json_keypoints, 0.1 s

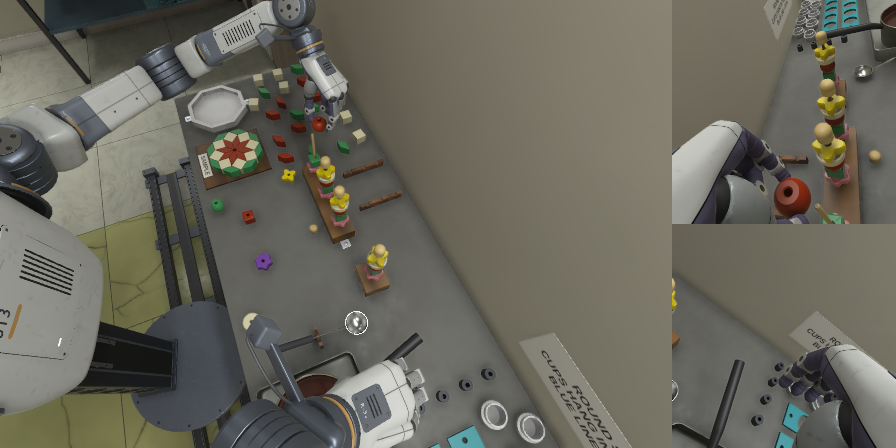R 575 -199 278, 0 0 -100, 98 20 0, 70, tips 15 5 124, 21 89 126, 4 90 126, -12 90 121, -28 92 108. L 592 344 214, -19 -17 -97, -67 74 0, 19, tips 15 -22 124, 15 -68 126, 7 -44 67, -10 -41 59, -22 -40 54. Camera 536 -194 773, 7 44 -89, 98 -18 -1
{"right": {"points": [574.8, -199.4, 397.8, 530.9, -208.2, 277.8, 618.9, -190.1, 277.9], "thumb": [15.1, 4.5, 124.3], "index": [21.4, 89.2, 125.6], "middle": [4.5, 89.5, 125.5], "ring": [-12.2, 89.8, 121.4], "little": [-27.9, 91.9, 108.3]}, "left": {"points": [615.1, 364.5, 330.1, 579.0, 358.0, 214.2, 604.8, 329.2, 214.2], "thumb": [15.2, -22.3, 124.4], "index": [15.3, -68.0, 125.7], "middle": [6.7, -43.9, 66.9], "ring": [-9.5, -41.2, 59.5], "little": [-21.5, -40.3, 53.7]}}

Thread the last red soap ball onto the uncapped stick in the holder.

{"right": {"points": [574.5, -199.1, 398.0, 530.6, -208.0, 277.9, 618.7, -189.8, 278.1], "thumb": [15.2, 4.6, 125.0], "index": [21.4, 89.4, 125.6], "middle": [4.5, 89.7, 125.5], "ring": [-12.1, 90.0, 121.4], "little": [-27.8, 91.9, 108.3]}, "left": {"points": [601.1, 361.3, 325.0, 569.2, 349.5, 209.3, 585.4, 331.6, 209.2], "thumb": [16.0, -29.5, 123.4], "index": [16.0, -60.9, 124.3], "middle": [6.7, -43.9, 66.8], "ring": [-9.6, -40.8, 60.0], "little": [-21.2, -39.8, 54.2]}}
